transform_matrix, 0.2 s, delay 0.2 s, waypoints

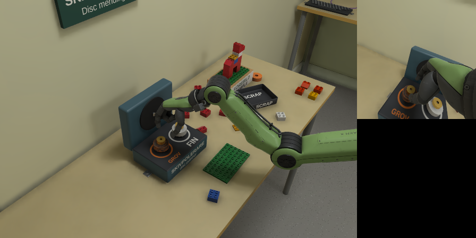R 749 -120 154, 22 26 -94, 95 -28 14, 26, tips 15 18 124, 15 76 125, 6 44 74, -10 40 67. Base. Camera 460 592 848, 25 -72 -65, -94 -33 0
matrix: 0.232 0.948 0.218 0.749 0.923 -0.285 0.257 -0.120 0.306 0.141 -0.941 0.154; gripper: 0.026; thumb: 0.015 0.018 0.124; index: 0.015 0.076 0.125; middle: 0.006 0.044 0.074; ring: -0.010 0.040 0.067
base: 0.000 0.000 0.000

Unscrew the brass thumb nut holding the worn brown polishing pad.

matrix: 0.231 0.954 0.192 0.751 0.928 -0.275 0.251 -0.119 0.292 0.120 -0.949 0.150; gripper: 0.027; index: 0.016 0.076 0.125; middle: 0.006 0.044 0.073; ring: -0.010 0.040 0.066
